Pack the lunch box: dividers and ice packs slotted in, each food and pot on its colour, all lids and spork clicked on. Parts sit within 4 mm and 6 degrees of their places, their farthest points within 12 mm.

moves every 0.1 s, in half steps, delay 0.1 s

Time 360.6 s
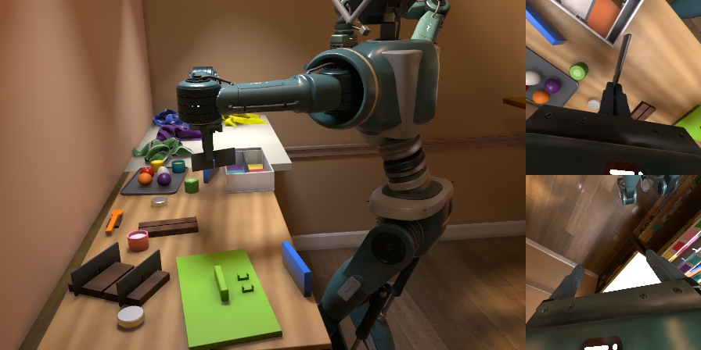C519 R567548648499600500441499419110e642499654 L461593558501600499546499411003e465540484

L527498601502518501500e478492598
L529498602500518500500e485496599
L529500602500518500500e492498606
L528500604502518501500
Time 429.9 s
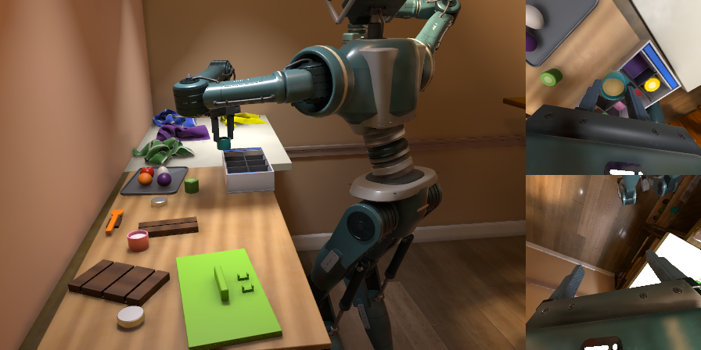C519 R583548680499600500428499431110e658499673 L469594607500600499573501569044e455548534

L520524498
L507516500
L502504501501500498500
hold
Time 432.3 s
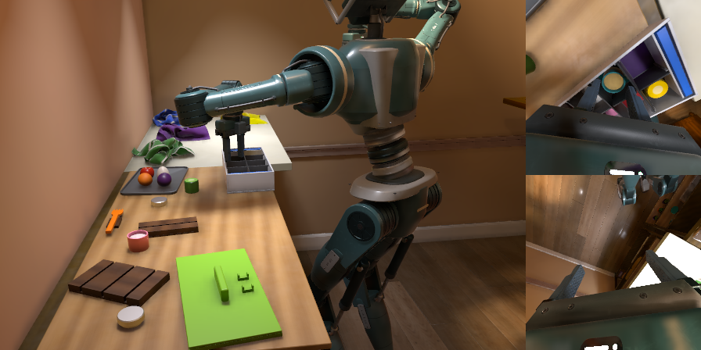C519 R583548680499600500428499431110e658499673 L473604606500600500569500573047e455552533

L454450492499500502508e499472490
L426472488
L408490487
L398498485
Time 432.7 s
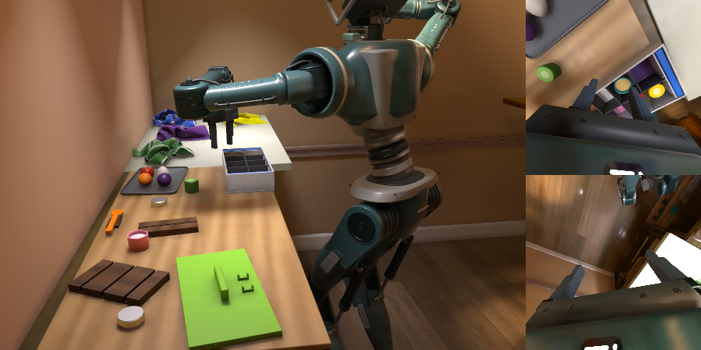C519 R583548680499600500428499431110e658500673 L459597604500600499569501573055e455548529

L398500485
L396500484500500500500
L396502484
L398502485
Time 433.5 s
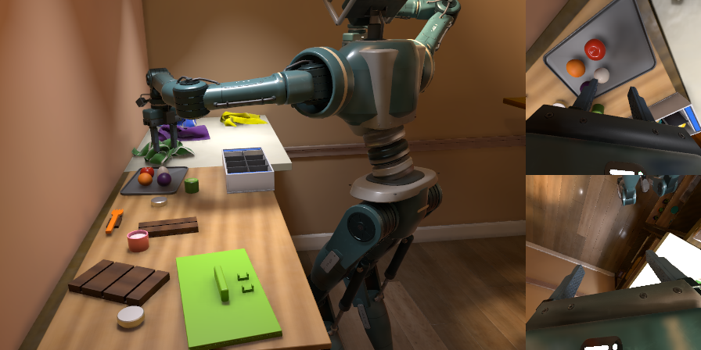C519 R583548680499600500428499431110e658500673 L415598597501600499569500573055e455547534

L425524490
L453530494
L479528500
L495516501
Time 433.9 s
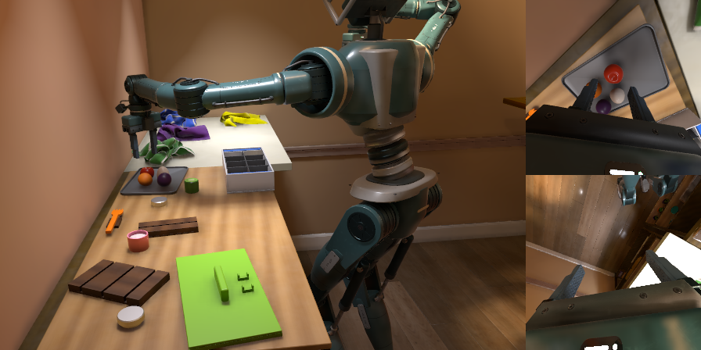C519 R583548680499600500428499431110e658500673 L404604595500600499569500573055e454549540

hold
hold
L500512500
L500524500
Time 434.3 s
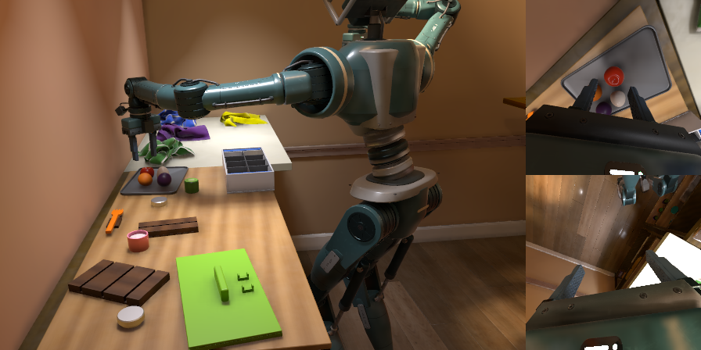C519 R583548680499600500428499431110e658500673 L404604595500600499569501573055e454549540

L502538501
L502546501
L500542500
L500530500
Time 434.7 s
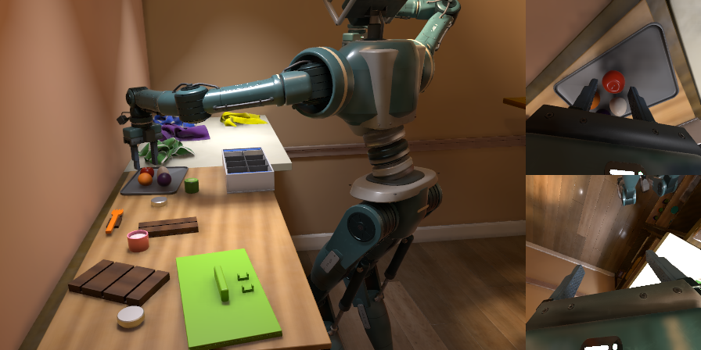C519 R583548680499600500428499431110e658500673 L404613595500600499569501573055e455553540

L500516500
hold
hold
L500498500500500500497
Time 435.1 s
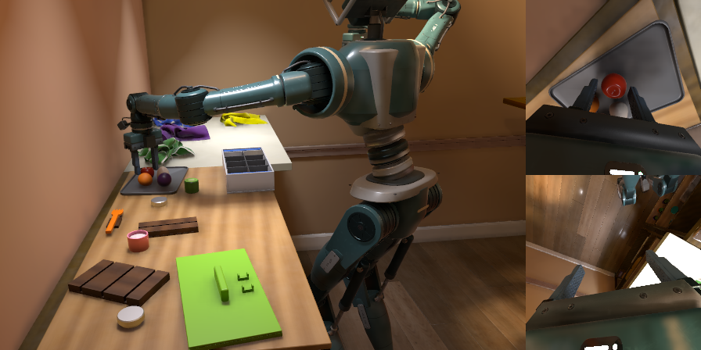C519 R583548680499600500428499431110e658500673 L404615595500600499569501573055e455553540

L500498500500500500496
L500500500500500500497
hold
L500500500500500500497
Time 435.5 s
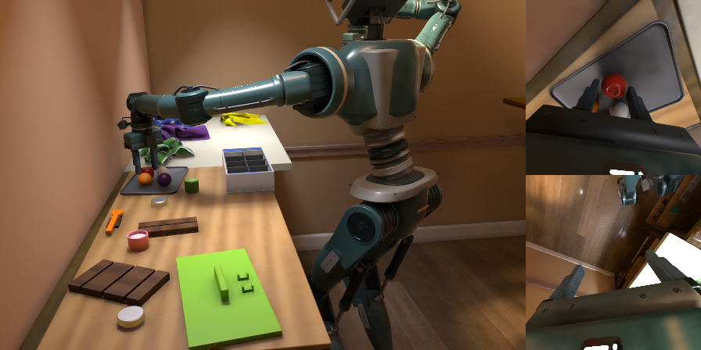C519 R583548680499600500428499431110e658500673 L404615595500600499569501573046e455553540

hold
L500500500500500500497
hold
L500500500500500500497
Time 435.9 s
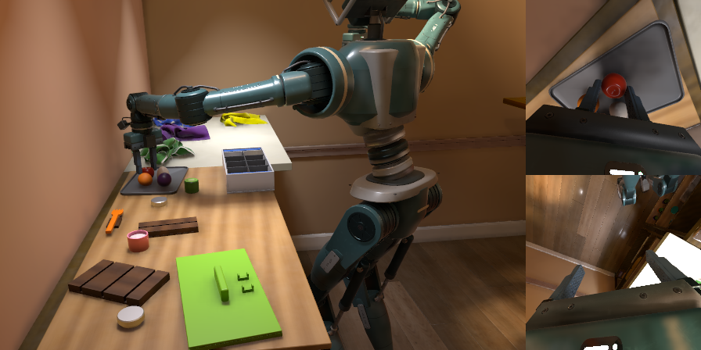C519 R583548680499600500428499431110e658500673 L404615595500600499569501573043e455553540

hold
L500500500500500500497
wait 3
L500488500
L500472500
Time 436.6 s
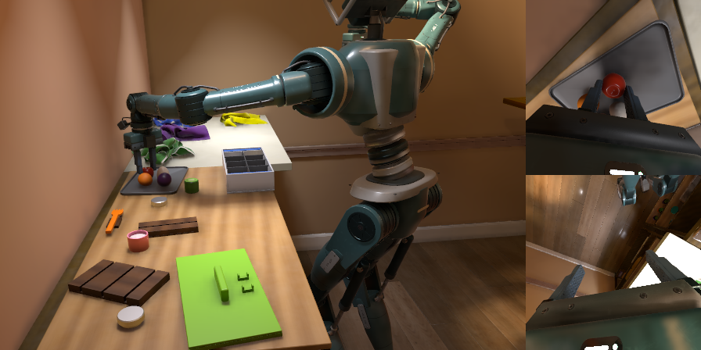C519 R583548680499600500428499431110e658500673 L404614595500600499569501573038e455553540

L500448500
L502430501e495464497
L509420501e498466492
L521424503e500474488
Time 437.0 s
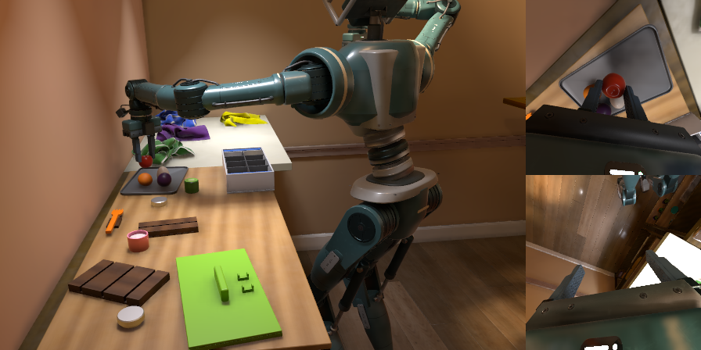C519 R583548680499600500428499431110e658500673 L405601595500600499569501573038e454547539

L549448507e501480475
L575474510e503494467
L594492512e506504462
L599496515
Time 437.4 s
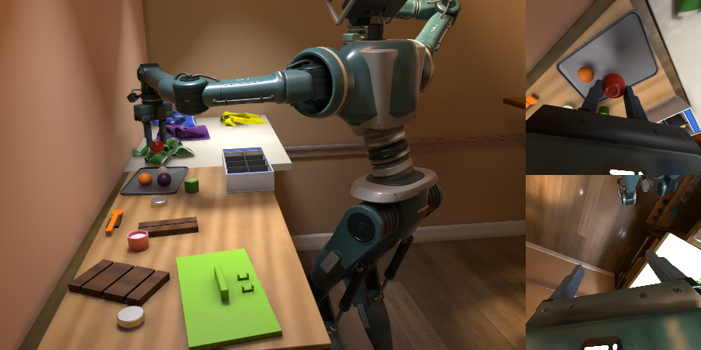C519 R583548680499600500428499431110e658499673 L419593598499600499569501573038e455545532

L604502516
L604500516
L604502516
L602502515
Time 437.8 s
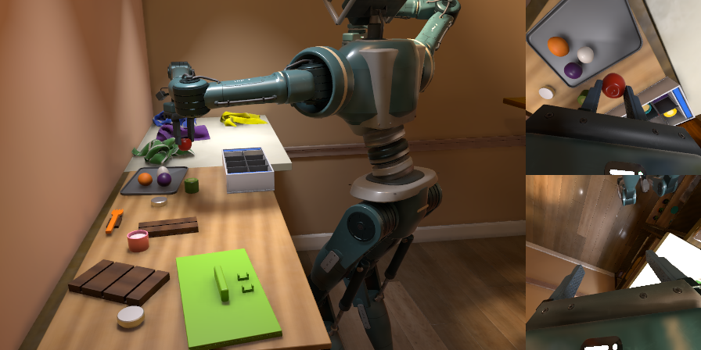C519 R583548680499600500428499431110e658499673 L441593601499600499569501573038e456546528

L604502516
L603500517
L603500517
L602500515e495498529
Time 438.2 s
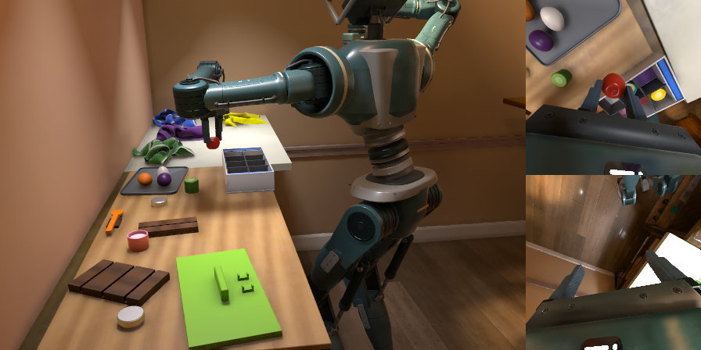C519 R583548680499600500428499431110e658499673 L462593604499600499569501573038e455547530

L602500515
L599500515
L592510513
L576518511
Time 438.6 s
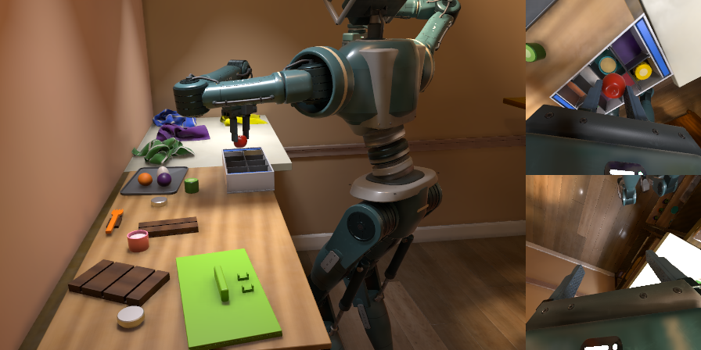C519 R583548680499600500428499431110e658499673 L486595608499600499569501573038e454548539

L549522507
L523522504
L506514501
hold
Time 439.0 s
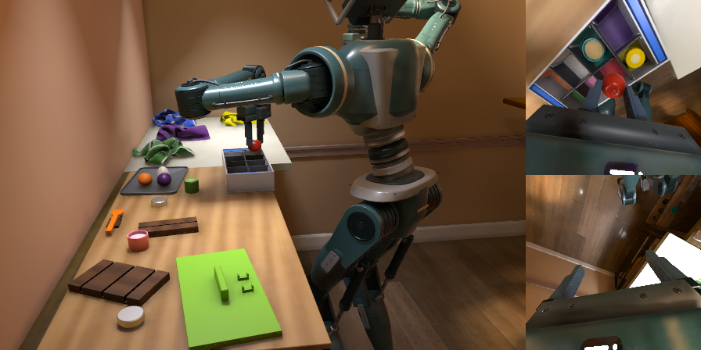C519 R583548680499600500428499431110e658499673 L490598608500600499569501573038e454550544

hold
L500500500
L500502500
L500512500
L500524500
L500538500
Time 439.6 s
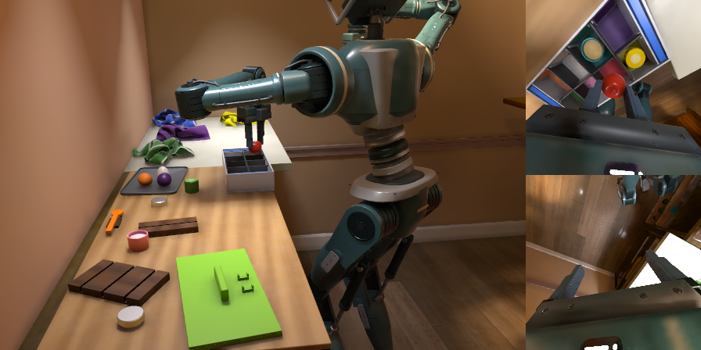C519 R583548680499600500428499431110e658499673 L490601608500600499569501573038e454551543

L498548499
L500552500
L500548500
L500534500
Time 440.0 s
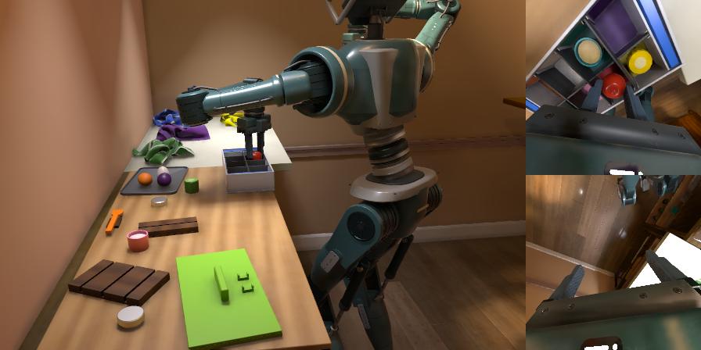C519 R583548680499600500428499431110e658499673 L490611608500600499569501573038e455556543

L500522500
L500510500
hold
L500500500
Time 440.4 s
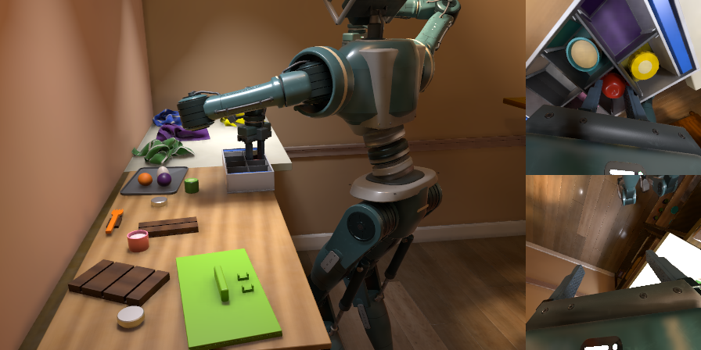C519 R583548680499600500428499431110e658499673 L490614608500600499569501573038e455557542

hold
L500500500500500500506
hold
hold
hold
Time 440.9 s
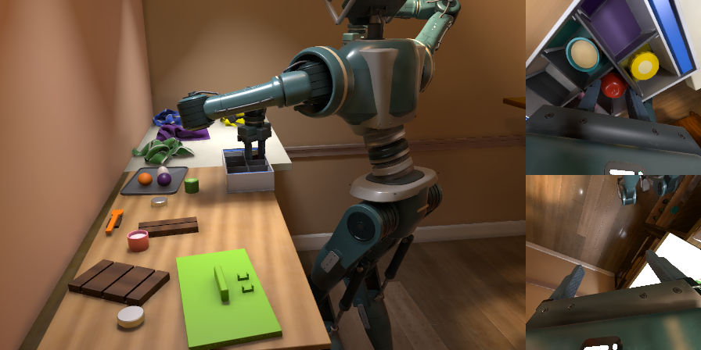C519 R583548680499600500428499431110e658499673 L490614608500600499569501573044e455558542

L500498500
L500488500
L500472500
L498446499e495470501
L494428499500502500500
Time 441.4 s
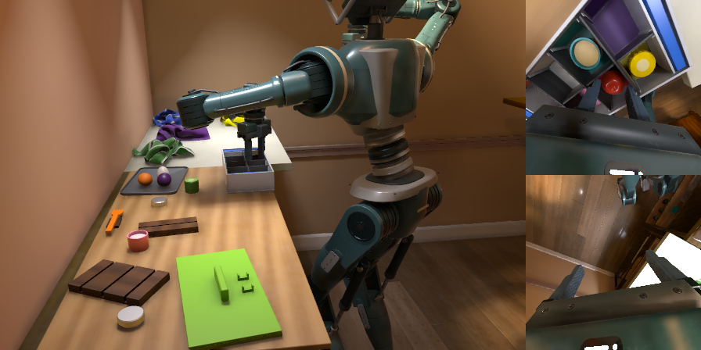C519 R583548680499600500428499431110e658499673 L490606608500600500569501573044e455554543

L473434491500508500500
L448452486498514499506
L421476480498522499500
L405492478500528500500
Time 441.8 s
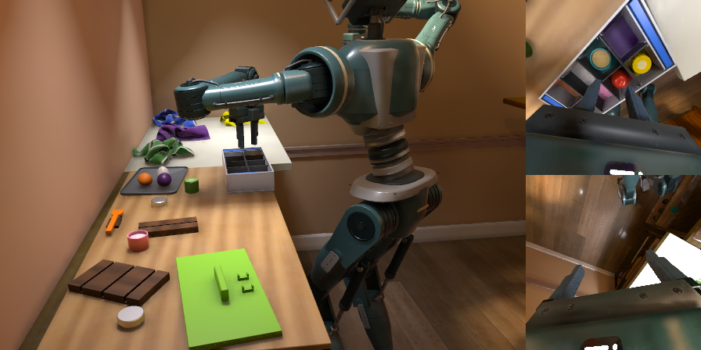C519 R583548680499600500428499431110e658499673 L480597606500600499576501565050e454549536

L398500474500530500500
L395500474500530500500
L395500474500532500500
L395500474499532502500
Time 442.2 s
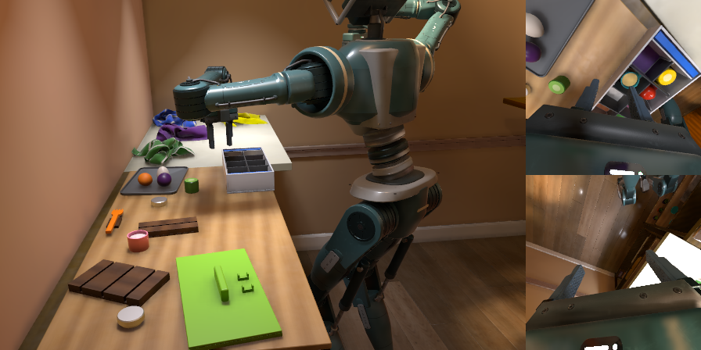C519 R583548680499600500428499431110e658499673 L455597599501600499590500544050e456547526

L395500474501532503500
L395500474502532501500
L395500474500532500500
L397502475499530502500
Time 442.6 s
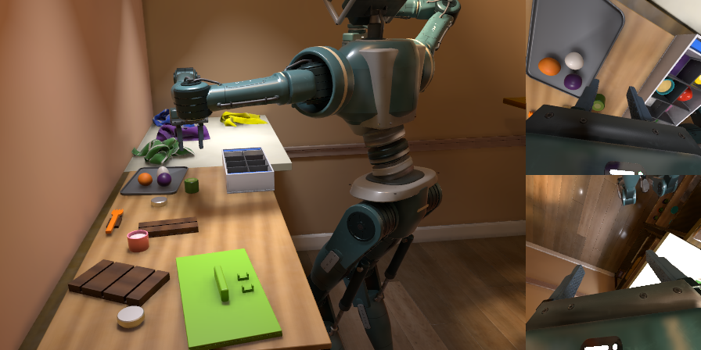C519 R583548680499600500428499431110e658499673 L432597594501600499597499523050e457547523

L406512479499528502500
L420524482502524501500
L450530487500516500500e498498508
L477528496499508502500e499500506
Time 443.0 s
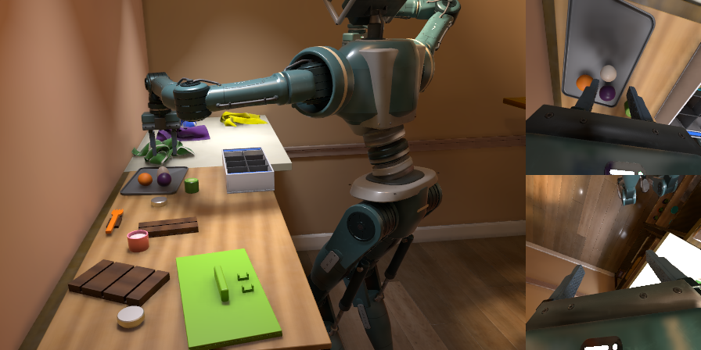C519 R583548680499600500428499431110e658500673 L419602590501600499600499509050e456547526

L495514501
hold
L500502500
hold
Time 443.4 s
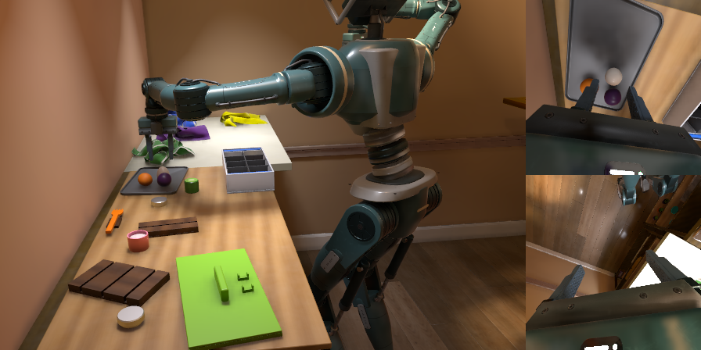C519 R583548680499600500428499431110e658499673 L418604590500600499600500508050e456548527

L501502498
L503512499
L502524501
L500536500
L500544500
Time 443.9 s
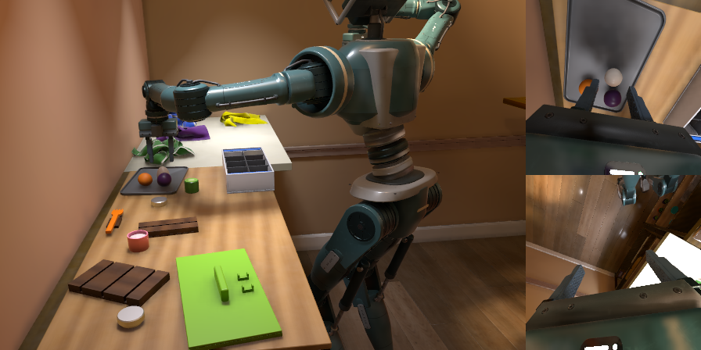C519 R583548680499600500428499431110e658499673 L418608590500600499600500508050e456549527

L500540500
L500532500
L499516502
hold
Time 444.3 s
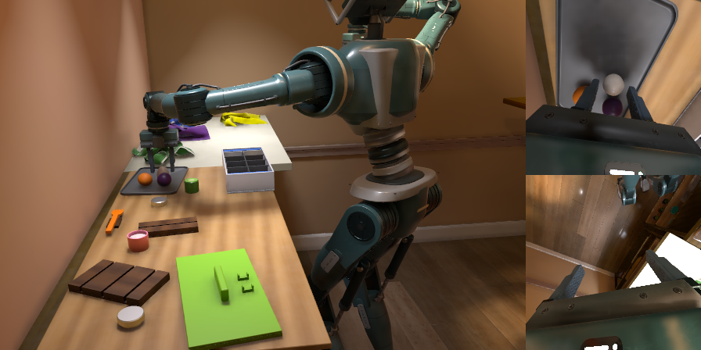C519 R583548680499600500428499431110e658499673 L418615590500600499600500508050e456551527

L500500500
L501500498500500500497
hold
L500500500500500500497
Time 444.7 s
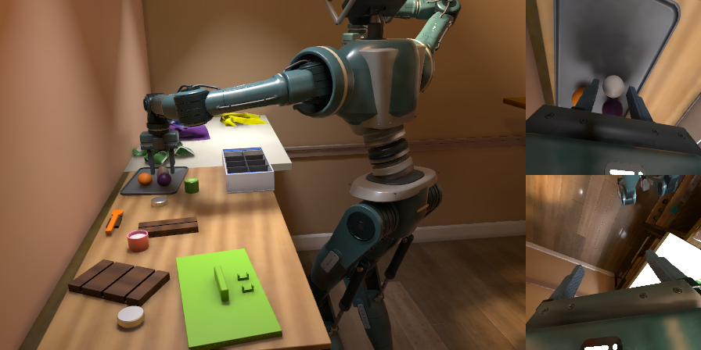C519 R583548680499600500428499431110e658499673 L418615590500600499600500508047e456551527

hold
L500500500500500500497
hold
L500500500500500500497
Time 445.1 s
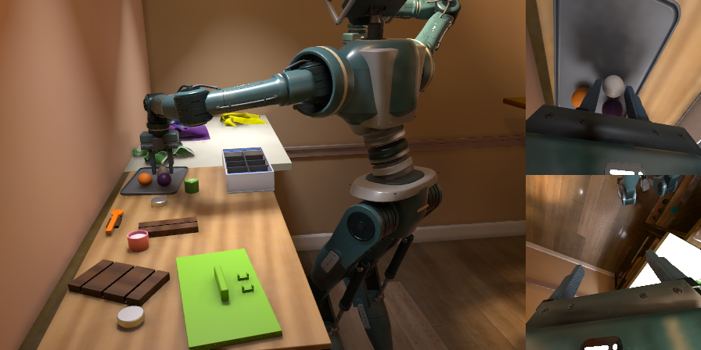C519 R583548680499600500428499431110e658499673 L418615590500600499600500508041e456551527

hold
L500500500500500500497
hold
hold
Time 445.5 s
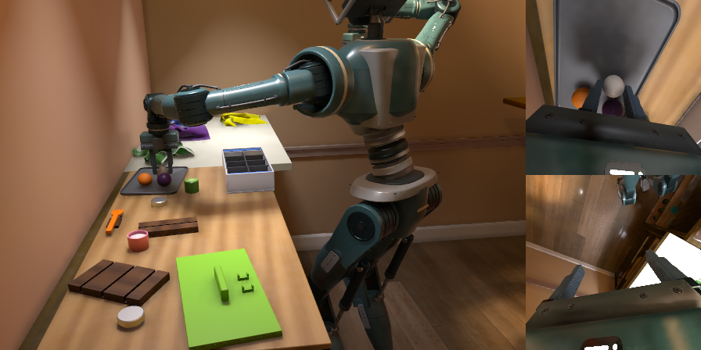C519 R583548680499600500428499431110e658499673 L418615590500600499600500508037e456551527

hold
L500486500
L500470500
L500442500
L502422501
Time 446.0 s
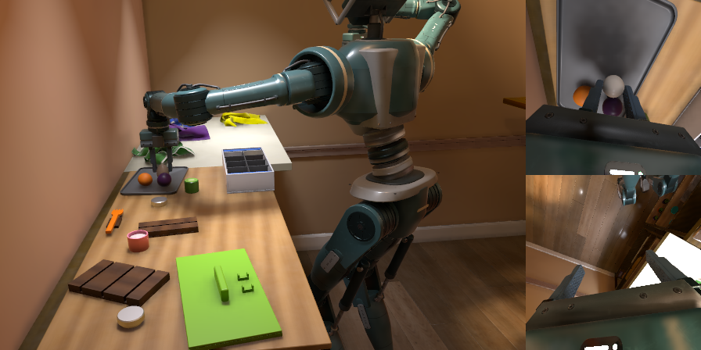C519 R583548680499600500428499431110e658499673 L418609590500600499600500508037e456549526

L513416501500494500500
L531428499500488500500
L558454499500478500500
L582480501500470500500
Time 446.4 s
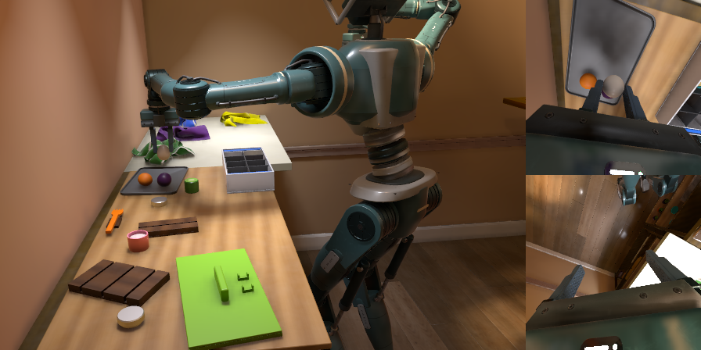C519 R583548680499600500428499431110e658499673 L425594590500600499599500517037e457545523

L598496501500464500500
L603500501501462498500
L605502502501462498500
L605502502499462497500
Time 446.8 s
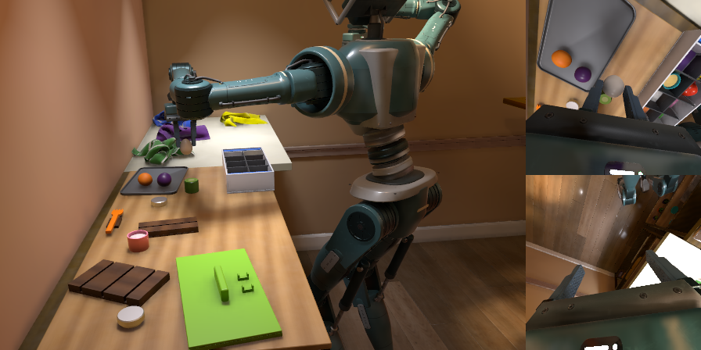C519 R583548680499600500428499431110e658499673 L443593591499600500592501539037e459545517

L606502501499462497500
L604502500500462500500e500494500
L597508503500464500500
L584516502501468498500
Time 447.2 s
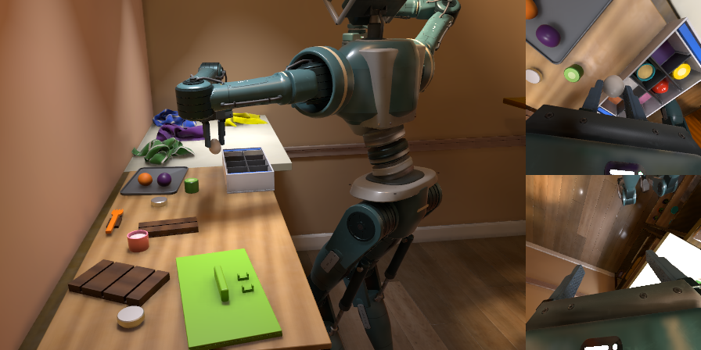C519 R583548680499600500428499431110e658499673 L465594591499600499578501563037e459545517

L555524501499478497500
L527524502
L509516501
hold
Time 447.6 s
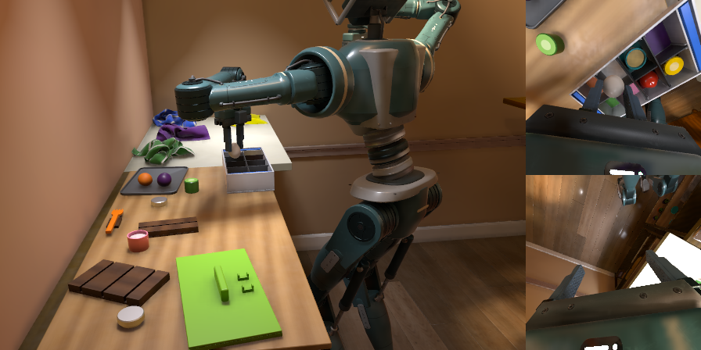C519 R583548680499600500428499431110e658499673 L475598591500600499569501572037e458546519

hold
hold
L499512502500498500500
L500526500
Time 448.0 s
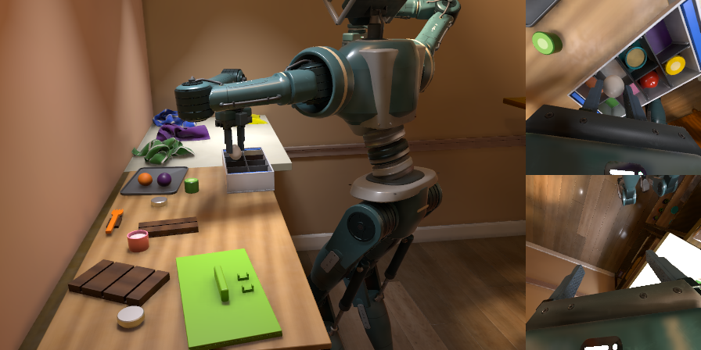C519 R583548680499600500428499431110e658499673 L475599591500600499569501573037e458547519

L500540500
L500548500
L500550500
L500546500
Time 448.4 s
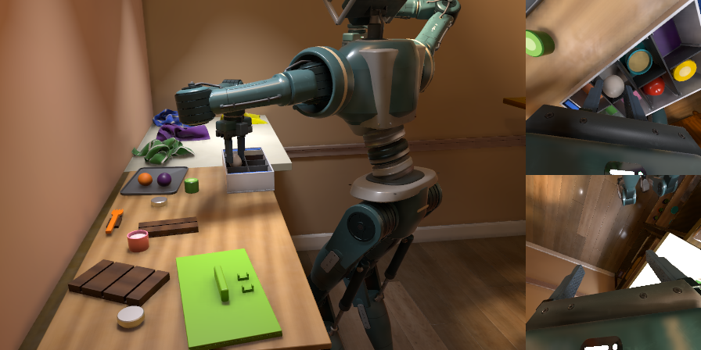C519 R583548680499600500428499431110e658499673 L475610591500600499568501573037e459550519

L500534500
L503522499
L500512500
L500504500
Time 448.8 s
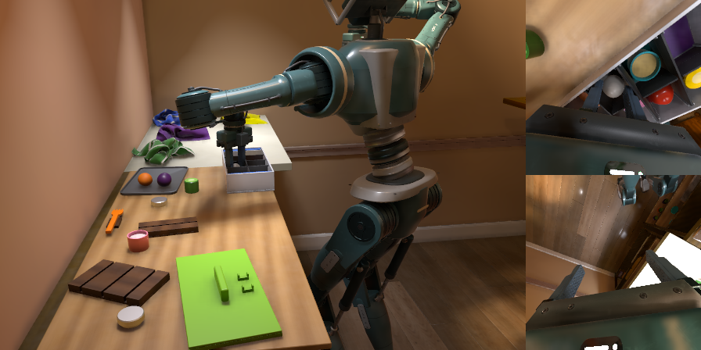C519 R583548680499600500428499431110e658499673 L475615591500600499568501573037e459552519

hold
hold
L500498500502500501503
hold
L500494500
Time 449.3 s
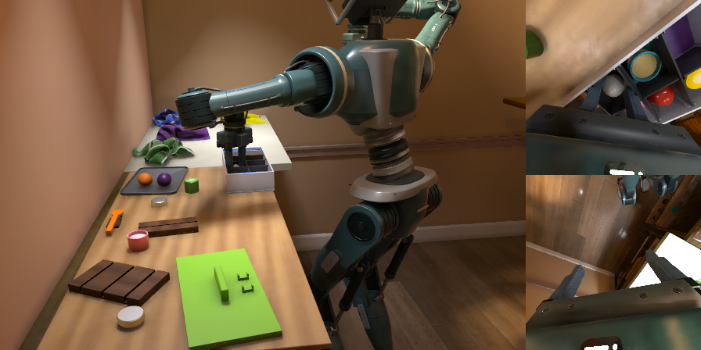C519 R583548680499600500428499431110e658499673 L475614591499600500568501573040e459551518

L500484500
L500462500
L498438499
L486432497
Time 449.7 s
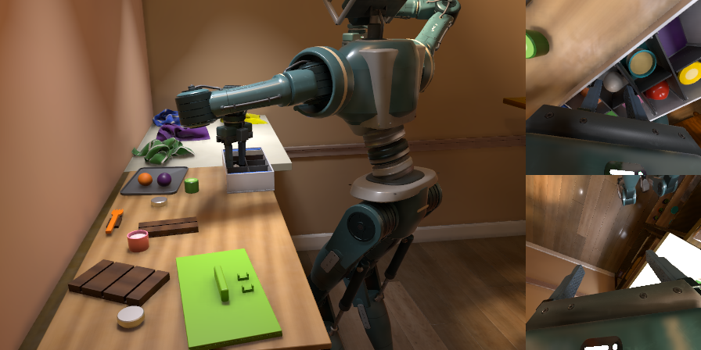C519 R583548680499600500428499431110e658499673 L475604591499600500568500573040e459549518

L469440494
L443460491498500499514
L417482487
L403496484
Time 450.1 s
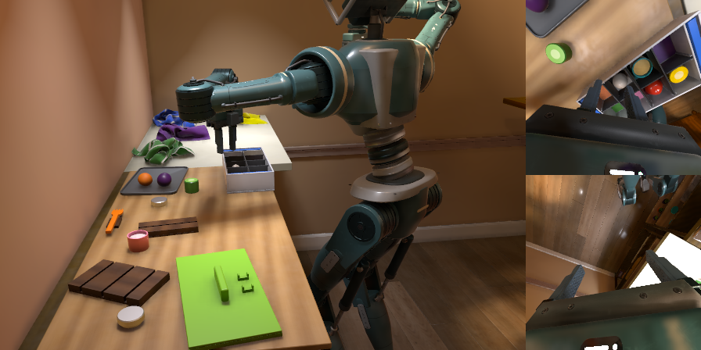C519 R583548680499600500428499431110e658499673 L464597589500600499568500573050e460546515

L397500483
L397500483e502490492
L397500483
L396500484
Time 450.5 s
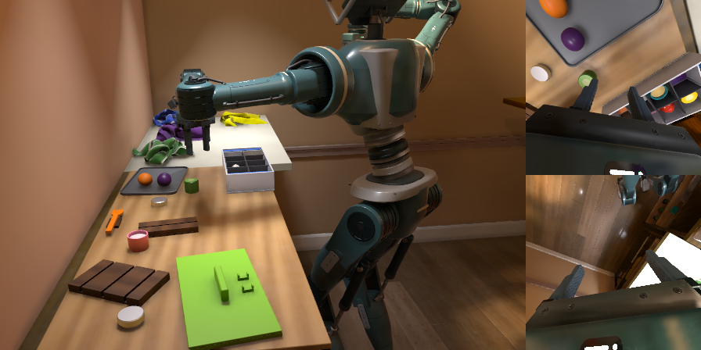C519 R583548680499600500428499431110e658499673 L442597585501600499568500573054e461545513

L396502484
L397502483
L397500483
L404506487
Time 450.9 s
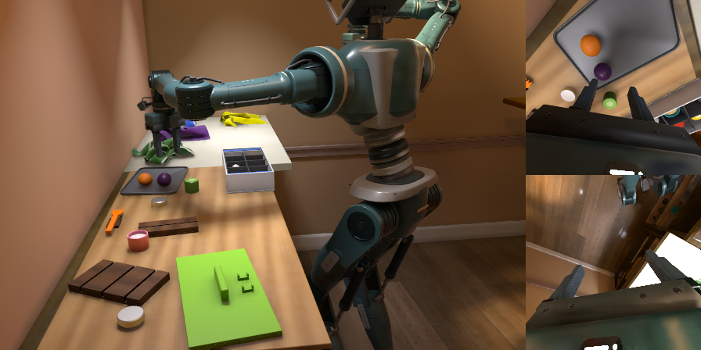C519 R583548680499600500428499431110e658499673 L417598581501600499568500573054e459545518

L416520489
L439530490
L468530496
L488522500
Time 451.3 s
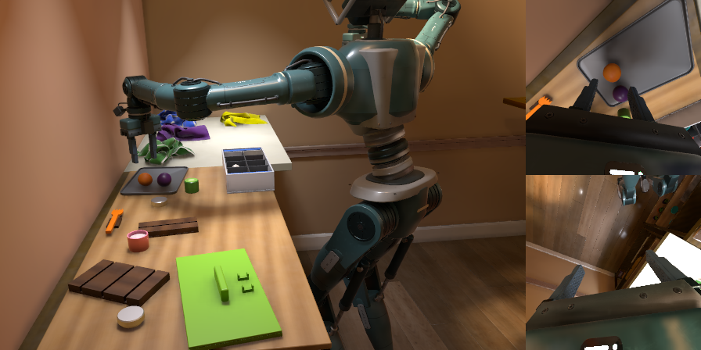C519 R583548680499600500428499431110e658499673 L407603579501600499569500573054e457547524

L497510501
hold
hold
L500512500
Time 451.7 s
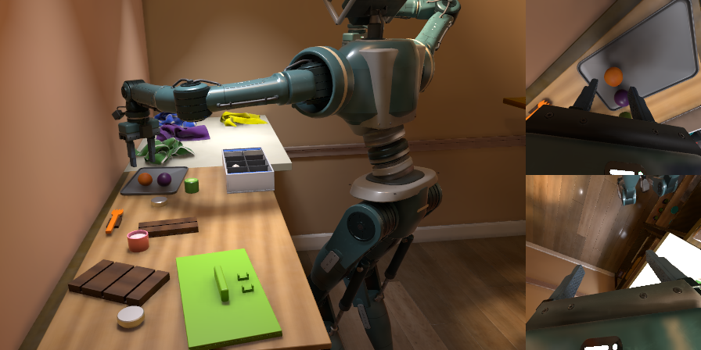C519 R583548680499600500428499431110e658499673 L406604579500600499569501573054e457548524

L500524500
L502538501
L502544501
L500542500
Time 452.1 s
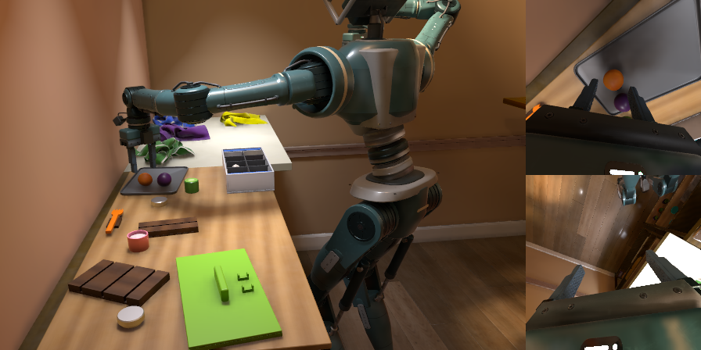C519 R583548680499600500428499431110e658499673 L407611579500600499568501573054e457550525

L499530502
L499516502
hold
hold
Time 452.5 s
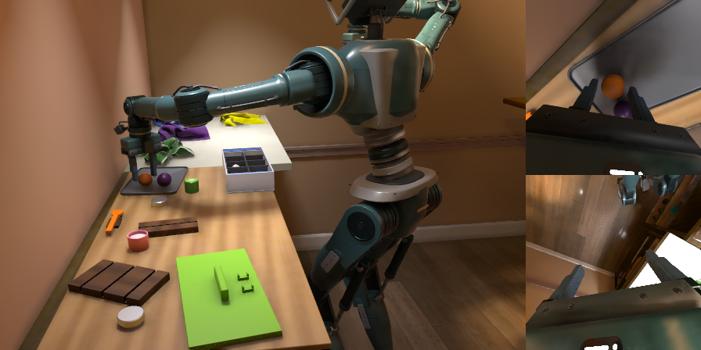C519 R583548680499600500428499431110e658499673 L406615579500600499569501573054e457551525

L500500500500500500497
hold
hold
L500500500500500500497
hold
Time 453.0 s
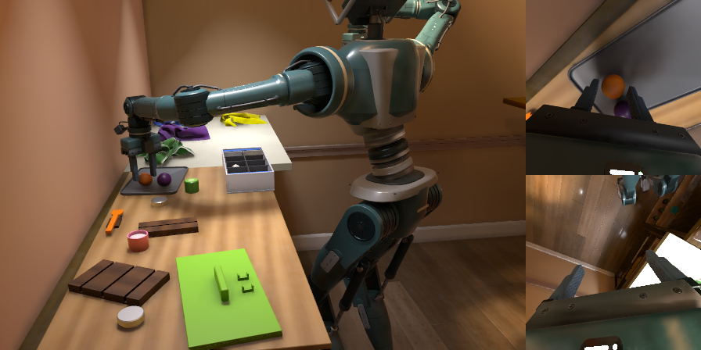C519 R583548680499600500428499431110e658499673 L406615579500600499569501573048e457551525

L500500500500500500497
hold
L500500500500500500497
hold
